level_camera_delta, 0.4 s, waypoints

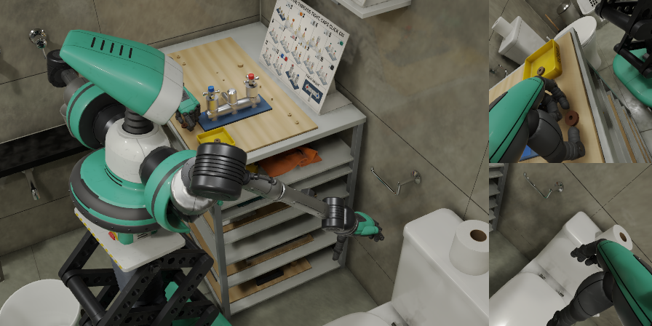R 233 1113 930, 0 100 0, 78 0 63, 96, tips 15 -12 123, 21 106 124, 4 106 125, -13 107 122, -28 104 102. L -243 1200 1536, 2 100 0, -60 1 80, 17, tips 17 -24 106, 17 -69 107, 6 -44 74, -10 -40 66, -21 -39 60. Base. Camera 2045, -2 67 75, 100 4 0

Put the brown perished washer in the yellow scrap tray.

R500500500 L499502500500500500493t500495500i500504500m500500499r500500499l501500500 B500500500
